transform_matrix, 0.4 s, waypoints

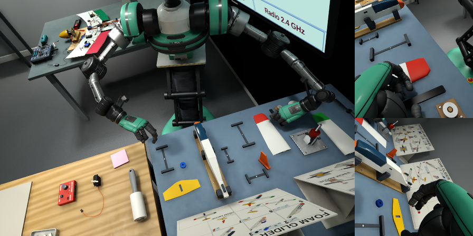R 574 -112 162, 39 27 -88, 15 93 35, 44, tips 15 17 124, 24 77 125, 6 77 125, -10 40 66, -21 39 59. L 372 482 17, -32 -10 -94, -33 94 1, 14, tips 17 -27 106, 17 -67 107, 6 -43 74, -10 -40 66, -21 -39 60. Base. Camera 984 132 861, -59 -14 -79, -5 99 -14
right matrix: -0.909 0.148 0.390 0.574 0.266 0.925 0.270 -0.112 -0.321 0.349 -0.880 0.162; gripper: 0.044; thumb: 0.015 0.017 0.124; index: 0.024 0.077 0.125; middle: 0.006 0.077 0.125; ring: -0.010 0.040 0.066; little: -0.021 0.039 0.059
left matrix: -0.888 -0.328 -0.323 0.372 -0.311 0.945 -0.104 0.482 0.340 0.008 -0.941 0.017; gripper: 0.014; thumb: 0.017 -0.027 0.106; index: 0.017 -0.067 0.107; middle: 0.006 -0.043 0.074; ring: -0.010 -0.040 0.066; little: -0.021 -0.039 0.060
base: 0.000 0.000 0.000

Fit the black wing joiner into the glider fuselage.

right matrix: -0.909 0.148 0.390 0.574 0.266 0.926 0.269 -0.113 -0.321 0.349 -0.881 0.161; thumb: 0.015 0.018 0.124; ring: -0.010 0.040 0.067; little: -0.021 0.039 0.060
left matrix: -0.888 -0.329 -0.321 0.369 -0.311 0.944 -0.108 0.476 0.339 0.004 -0.941 -0.004; ring: -0.010 -0.040 0.067
